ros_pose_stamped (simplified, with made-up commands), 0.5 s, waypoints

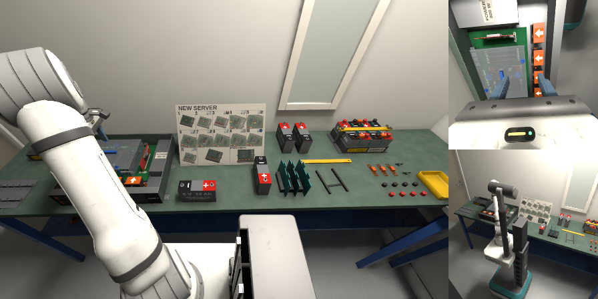R 408 -452 229, -1 1 -100, -3 100 1, 60. Base. Head -90 46. Camera -76 69 737, 0 -70 -72, -100 0 0
pose: {position: {x: 0.4079, y: -0.4516, z: 0.2292}, orientation: {x: 0.017, y: -1.000, z: -0.003, w: 0.003}}
gripper: {position: 0.0604}
base: {forward: 0.0000, left: 0.0000, turn_left: 0.000}
head: {pan: -1.569, tilt: 0.800}

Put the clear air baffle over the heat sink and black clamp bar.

finished: true
